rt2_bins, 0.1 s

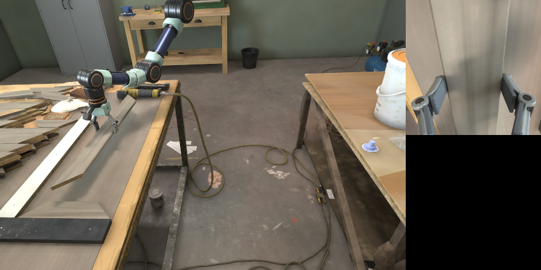R 508 -278 190, 0 0 -100, -6 -100 0, 73. Base. Camera 1411 235 779, -82 -9 -56, -7 100 -6

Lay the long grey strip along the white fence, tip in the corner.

0 128 128 128 128 128 128 86 134 118 128
